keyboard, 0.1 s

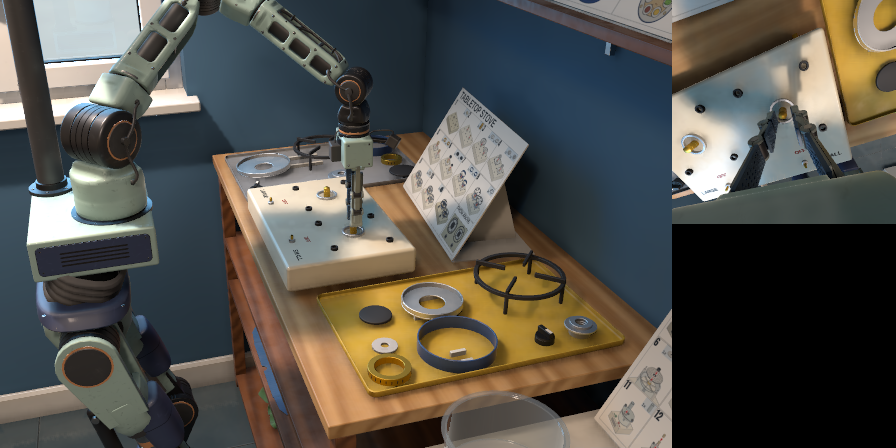R 32 722 1515, 0 100 0, 18 0 -98, 26. Base. Camera 1667, 0 44 90, 100 1 0

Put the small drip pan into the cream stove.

> d10 r4 s13 q8 z40
